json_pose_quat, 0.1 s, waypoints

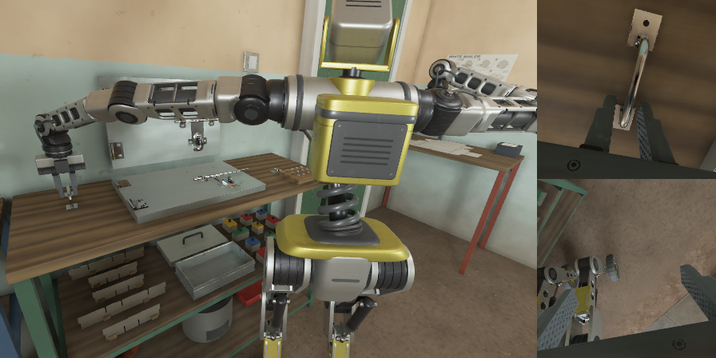R 292 -362 255, 0 0 -100, 0 -100 0, 110. L 157 782 38, 0 0 -100, 60 -80 1, 24. Base. Camera -603 198 415, 93 -4 -36, -2 -100 6
{"right": {"position": [0.292, -0.362, 0.255], "rotation": [0.000, 1.000, 0.001, 0.000], "gripper": 0.110}, "left": {"position": [0.157, 0.782, 0.038], "rotation": [0.003, 0.950, 0.313, 0.002], "gripper": 0.024}, "base": [0.000, 0.000, 0.000]}

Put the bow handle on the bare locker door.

{"right": {"position": [0.293, -0.362, 0.255]}, "left": {"position": [0.157, 0.782, 0.039], "gripper": 0.000}}
